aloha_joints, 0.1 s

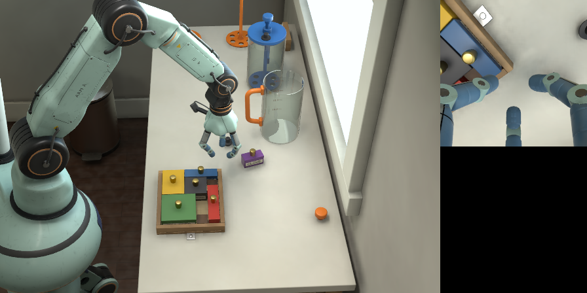R joints 5 26 109 0 37 1, 457 -40 103, 0 -1 -100, 99 -10 0, 39, tips 0 -28 147, 24 14 147, -24 14 147. Torso joints 287. Base. Camera -194 -1159 1350, 36 63 -69, 86 -50 0
[0.079, 0.462, 1.899, -0.001, 0.653, 0.023, 0.28, 0.000, -0.028, 0.147, 0.024, 0.014, 0.147, -0.024, 0.014, 0.147, 0.287, 0.000, 0.000, 0.000]

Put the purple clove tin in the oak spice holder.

[0.080, 0.539, 1.741, 0.012, 0.736, -0.127, 0.28, 0.000, -0.028, 0.147, 0.025, 0.015, 0.147, -0.024, 0.014, 0.147, 0.287, 0.000, 0.000, 0.000]
